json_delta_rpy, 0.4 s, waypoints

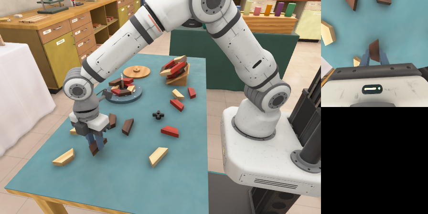R 604 246 45, 0 0 -100, -97 24 0, 27. Base. Camera 313 630 513, 16 -79 -59, -98 -19 0

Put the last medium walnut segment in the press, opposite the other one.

{"arm": {"position": {"x": 0.8, "y": -152.3, "z": 21.1}, "rotation": {"roll": -0.1, "pitch": 0.1, "yaw": -6.6}, "grip": 0.00}}
